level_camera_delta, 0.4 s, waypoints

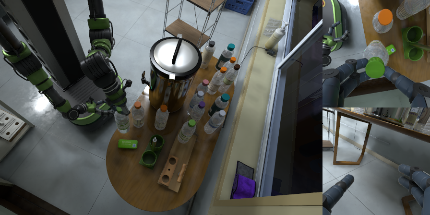R -234 1083 564, 97 20 10, 17 -36 -92, 77, tips 0 -48 146, 12 46 147, -12 46 147. L -113 708 361, 1 100 3, 75 1 -66, 20, tips 0 18 144, 12 -21 146, -12 -15 145. Base. Camera 1435, 8 88 47, 100 -9 0

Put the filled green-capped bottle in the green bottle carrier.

R500500500500500500501t500500500i500500500m500500500 L596491463499500500485t500477489i500526488m500513495 B500500500
